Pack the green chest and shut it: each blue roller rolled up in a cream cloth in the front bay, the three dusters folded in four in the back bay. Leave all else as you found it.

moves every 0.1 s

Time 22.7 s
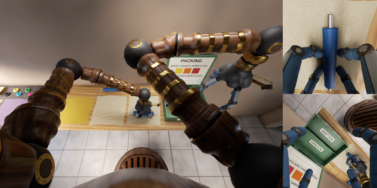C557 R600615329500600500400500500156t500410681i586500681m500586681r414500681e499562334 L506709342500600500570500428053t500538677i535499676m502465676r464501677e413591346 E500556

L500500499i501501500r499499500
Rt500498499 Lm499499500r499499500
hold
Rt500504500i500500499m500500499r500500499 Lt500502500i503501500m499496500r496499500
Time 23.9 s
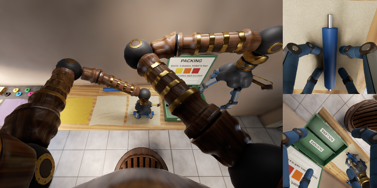C557 R600615329500600500400500500148t500415680i582500680m500582680r418500680e499562334 L506709342500600500570500429072t500546678i546500678m500454678r454501678e413592346 E500556

Rt500498499i505500499m500505499r495500499 L500495499
Rt500501499i500500499m500500499r500500499 L500491499t500502500i503500500m500497500r498500500
Rt500509500i489500500m500489500r511500500 L500487499i502500500m500498500
Rt500504500i499500500m500499500r501500500 L500484499t500502500i502500500m500498500r498500500
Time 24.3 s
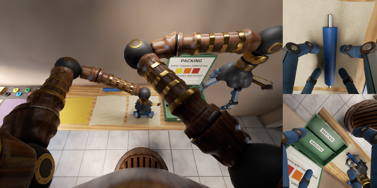C557 R600615329500600500400500500151t500414679i585500679m500585679r415500679e499562334 L506706342500600500570500429078t500549679i549500679m500451679r452500679e413589346 E500556

Ri498500500m500498500r502500500 L500483499
Rt500506500i490500500m500490500r510500500 L500484499t500502500i502500500m500498500r497500500
Rt500499500i499500500m500499500r501500500 L500485498r498500500
Rt500502500i496500500m500496500r504500500 L500488498500498500500t500499500i500499500m499500500r501500500
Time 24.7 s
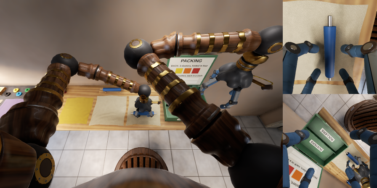C557 R600615329500600500400500500138t500420679i577500679m500577679r423500679e499562334 L506699342500600500570500429082t500551679i550500679m500449679r449500679e411585347 E500556

Rt500502500 L499491499500493500500t500499500i499500500m500501500r501500500
Ri496500500m500496500r504500500 L497492497500490500500i498500500m500502500r502500500
Rt500504500 L494492494500490500500t500494498i490500497m500510497r509500497
Rt500504500i496500500m500496500r504500500 L492493493500490500500t500499500i499500500m500501500r501500500
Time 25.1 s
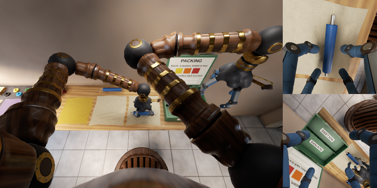C557 R600615329500600500400500500134t500422679i576500679m500576679r424500679e499562334 L504695340500600500578500438077t500548678i548500678m500452678r452500678e409584347 E500556

Rt500504500i496500500m500496500r504500500 L490493492500490500500t500495499i494500499m500506499r506500499
Rt500505500i496500500m500496500r504500500 L489493490500490501500t500500501i501500501m500499501r499500501
Rt500504500i496500500m500496500r504500500 L487494489500490501500t500499500i498500500m500502500r502500500
Rt500504500i495500500m500495500r505500500 L487494488500490500500t500495499i492500498m500508498r508500498
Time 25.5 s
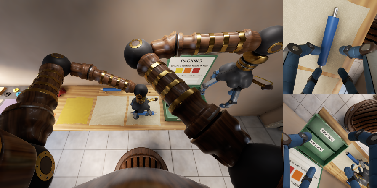C557 R600615329500600500400500500125t500428679i572500679m500572679r428500679e499562334 L499693337500600500587500451071t500546678i544500678m500455678r455500678e403584345 E500556

Rt500505500i495500500m500495500r505500500 L486494487500490500500t500500501i501500501m500499501r499500501
Rt500505500i495500500m500495500r505500500 L485494487500490500500t500497499i496500499m500504499r504500499
Rt500505500i496500500m500496500r504500500 L484495487499489500500t500500501i502500502m500499502r498500502
Rt500505500i495500500m500495500r505500500 L484496486499490500500i500500501m500500501r499500500e481505490
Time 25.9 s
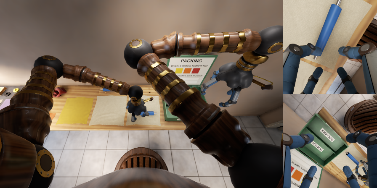C557 R600615329500600500400500500114t500434679i567500679m500567679r433500679e499562334 L493690332501600500594499466065t500543678i541500678m500459678r459500678e395585342 E500556

Rt500502500i496500499m500496499r504500499 L484496487500490501500t500496499i495500499m500505499r505500499e483506490
Rt500508499i487500498m500487498r513500498 L485496488500490501500t500499500i498500500m500502500r501500500e484504491
Rt500504500i496500500m500496500r504500500 L486496487500490500500t500496500i497500500m500503500r503500501
Rt500504500i496500500m500496500r504500500 L487497488500490500500i498500501m500502501r502500501
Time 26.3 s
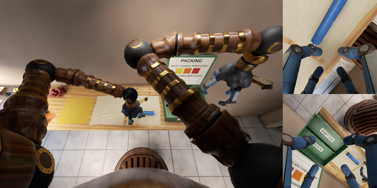C557 R601615329500600500400500500097t500440678i557500678m500557678r443500678e499562334 L486689327501600500598499480060t500541678i539500678m500461678r460500678e387587337 E500556

Rt500503500i496500500m500496500r504500500 L488498490500490501500t500496501r503500501
Rt500509498i486500497m500486497r514500497 L490498490500490501500t500496500i496500500m500504500r505500500
Rt500504500i497500500m500497500r503500500 L492498492500490500500t500497499i495500498m500505498r505500498
Rt500506499i493500499m500493499r507500499 L495499494500492500500t500492497i488500496m500513496r512500496
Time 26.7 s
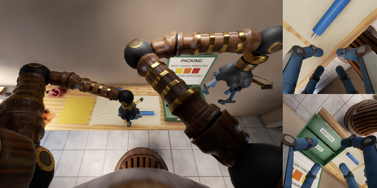C557 R601615329500600500400500500083t500447677i549500677m500549677r451500677e499561334 L481688323500600500600500496052t500536678i535500678m500465678r465500679e382588333 E500556

Rt500498502i505500502m500505502r495500502 Lt500499499i498500499m500502499r502500499
Lt500495499i493500498m500507498r507500498
Lt500503502i505500503m500494503r495500503
Lm500495502
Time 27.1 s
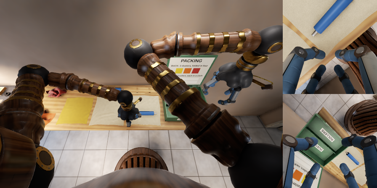C557 R601615329500600500400500500089t500445679i554500679m500554679r446500679e499562334 L480688322500600500600500499041t500532677i529500677m500471677r471500677e381589333 E500556

Lr495500502
L500499499
R502499497
Li501500500
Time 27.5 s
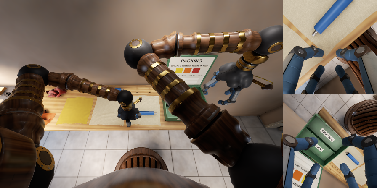C557 R601615329500600500400500500090t500445679i554500679m500554679r446500679e499561335 L480688322500600500600500499050t500535679i534500679m500466679r466500679e381589333 E500556

hold
hold
R501500498
R503501496498500499500
R506502492494501496500e497504497
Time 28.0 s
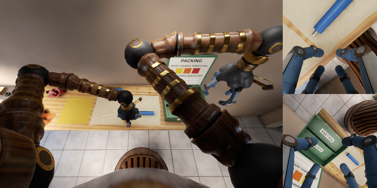C557 R601615328501600499400501500090t500445679i554500679m500554679r446500679e499562335 L480688322500600500600500499050t500535679i535500679m500466679r466500679e381589333 E500556

R510503487490501494500e494505496
R515503483486501491500e493508495
R520500480483501487500e488512492
R524496480480500483500e485513489
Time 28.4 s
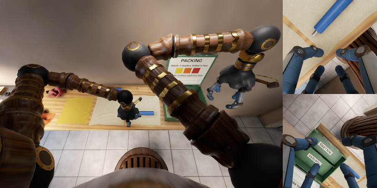C557 R608616321513597479401514501090t500445679i554500679m500554679r446500679e496564332 L480688322500600500600500499050t500535679i535500679m500466679r466500679e381589333 E500556

R528491481478498480500e485515488
R531483487478495477500e483516486
R533476495478492475500e483518485
R532471505479489474500e485517485
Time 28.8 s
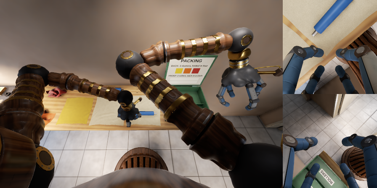C557 R621609314544576452411543485090t500445679i554500679m500554679r446500679e490570327 L480688322500600500600500499050t500535679i535500679m500466679r466500679e381589333 E500556

R530468516481487474500e485517485
R526467526484484475500e486521484
R521468534486482477500e486518484
R515472539488482479500e490518486
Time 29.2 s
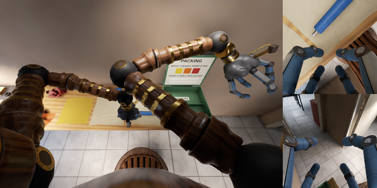C557 R634593325576542451437563455090t500445679i554500679m500554679r446500679e484575321 L480688322500600500600500499050t500535679i535500679m500466679r466500679e381589333 E500556

R509477540490483482500e492515488
R505483537492485486500e493512490
R502488530494488490500e495512492
R501492521496491493500e496508494
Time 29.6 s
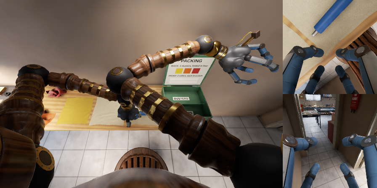C557 R637585342592519465462567436090t500445679i554500679m500554679r446500679e481580317 L480688322500600500600500499050t500535679i535500679m500466679r466500679e381589333 E500556

R501496510e498505497
R501499502500498499500
hold
hold
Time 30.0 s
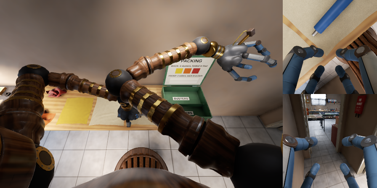C557 R636584345594515469467567433090t500445679i554500679m500554679r446500679e480581316 L480688322500600500600500499050t500535679i535500679m500466679r466500679e381589333 E500556

Re501496502
Re499484503
Re499475504
Re499470504
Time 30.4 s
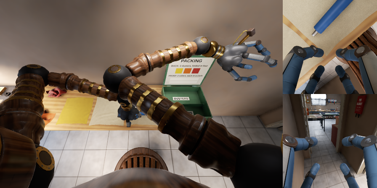C557 R636584345594515469467567433090t500445679i554500679m500554679r446500679e479574316 L480688322500600500600500499050t500535679i535500679m500466679r466500679e381589333 E500556

Re500470504
Re501471504
Re503471505 Le501501500
Re504473504
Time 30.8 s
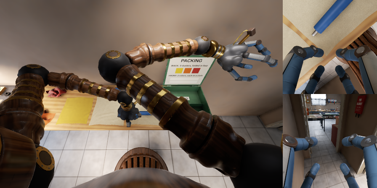C557 R636583345594515469467567433090t500445679i554500679m500554679r446500679e479560318 L480688322500600500600500499050t500535679i535500679m500466679r466500679e381589333 E500556

Re505473504
Re506473504
Re506472503
Re509471504
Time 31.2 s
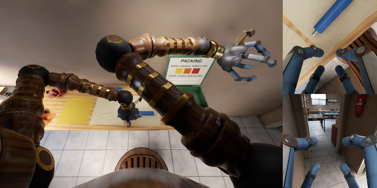C557 R636584345594515469467567433090t500445679i554500679m500554679r446500679e481548319 L480688322500600500600500499050t500535679i535500679m500466679r466500679e381589333 E500556

Re510471504
Re511472504
Re512473504
Re513474504
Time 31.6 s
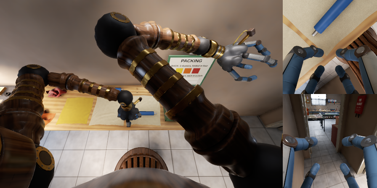C557 R636583345594515469467567433090t500445679i554500679m500554679r446500679e485535319 L480688322500600500600500499050t500535679i535500679m500466679r466500679e381589333 E500556

Re514474504
Re516474504
Re517474504
Re519474504
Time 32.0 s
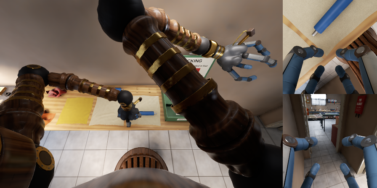C557 R636584345594515469467567433090t500445679i554500679m500554679r446500679e491523320 L480688322500600500600500499050t500535679i535500679m500466679r466500679e381589333 E500556

Re521473504
R502500498499500500500e520476503
R504497500497498497500e506500505
R506494502494496492500
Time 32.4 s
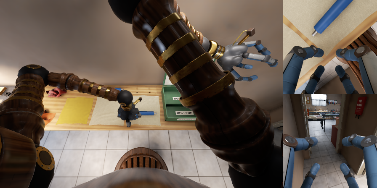C557 R637583345594513470469566432090t500445679i554500679m500554679r446500679e497516321 L480688322500600500600500499050t500535679i535500679m500466679r466500679e381589333 E500556

R508492503491495490500
R510490504491495489500
R512488504491494489500
R513486504491494490500
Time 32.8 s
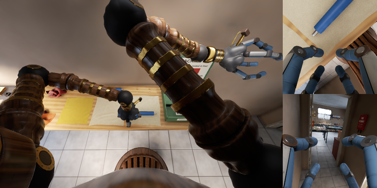C557 R641578348597494477485560421090t500445679i554500679m500554679r446500679e491532323 L480688322500600500600500499050t500535679i535500679m500466679r466500679e381589332 E500556

R515484505491494490500e497535507
R516484506491494489500
R517483507491494489500
R517482508491494489500
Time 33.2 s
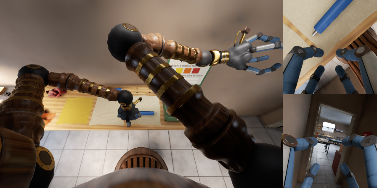C557 R647570351596476487500549413090t500445679i554500679m500554679r446500679e489548326 L480688322500600500600500499050t500535679i535500679m500466679r466500679e381589333 E500556

R518481508491494489500e505546508
R518481507491494489500e508545508
R518480507491494489500e511550507
R519480507491494489500
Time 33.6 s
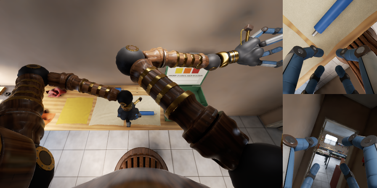C557 R655561356592460499515536408090t500445679i554500679m500554679r446500679e492568329 L480688322500600500600500499050t500535679i535500679m500466679r466500679e381589333 E500556

R519480507491494489500
R518481508491494489500
R518481507491494489500e528555503
R518481507491494489500e533553502
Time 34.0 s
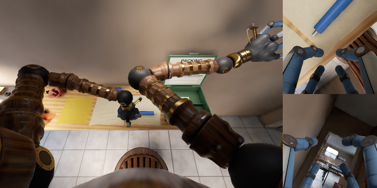C557 R662552360583446513527519406090t500445679i554500679m500554679r446500679e502592331 L480688322500600500600500499050t500535679i535500679m500466679r466500679e381589332 E500556

R518481506491494490500e536553500
R517483506491494489500e538546500
R515484505491494489500e538535502
R514485504491494489500
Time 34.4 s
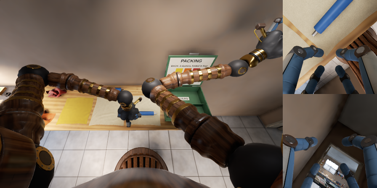C557 R668544364573437527536501407090t500445679i554500679m500554679r446500679e517611331 L480688322500600500600500499050t500535679i535500679m500466679r466500679e381589333 E500556

R512486503491494489500
R511488503491494489500
R510490502491494489500
R508492501491494490500
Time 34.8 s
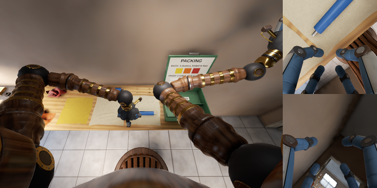C557 R673539367559431542542483411090t500445679i554500679m500554679r446500679e533619333 L480688322500600500600500499050t500535679i535500679m500466679r466500679e381589333 E500556

R505495500494496493500
hold
R500498498500499499500
R499499498
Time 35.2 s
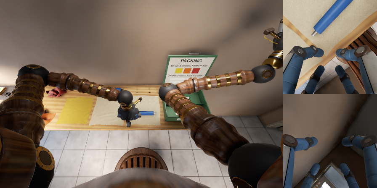C557 R674538368553430548544475414090t500445679i554500679m500554679r446500679e539622333 L480688322500600500600500499050t500535679i535500679m500466679r466500679e381589333 E500556

hold
R500499498
R500497498
R500495498500501498500
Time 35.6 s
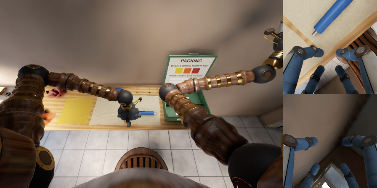C557 R674537367553430548545475414090t500445679i554500679m500554679r446500679e539622333 L480688322500600500600500499050t500535679i535500679m500466679r466500679e381589333 E500556

R499494497499501497500
R499492497499500497500
R499490497499500496500
R500489496499501495500
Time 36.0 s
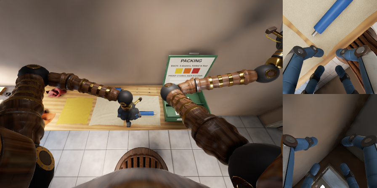C557 R673534367550428548542472414090t500445679i554500679m500554679r446500679e542623333 L480688322500600500600500499050t500535679i535500679m500466679r466500679e381589333 E500556

R499488496499502494500
R498486496498502492500
R498485496498502492500
R497484496498501491500
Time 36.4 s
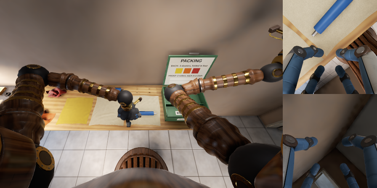C557 R672528366543424549536465414090t500445679i554500679m500554679r446500679e548624333 L480688322500600500600500499050t500535679i535500679m500466679r466500679e381589333 E500556

R496484495497502490500
R495484496496502489500e521509495
R494484497497502489500e522510494
R493484497497502488500e523509495
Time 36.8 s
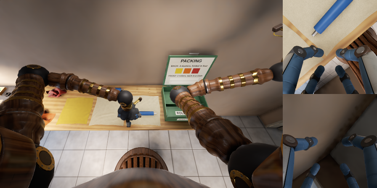C557 R670522365533421552528456415090t500445679i554500679m500554679r446500679e557628331 L480688322500600500600500499050t500535679i535500679m500466679r466500679e381589333 E500556

R492485497496503487500e524508495
R491486497495503487500e524508493
R490488498495503486500e525509492
R489490499495502485500e526509491
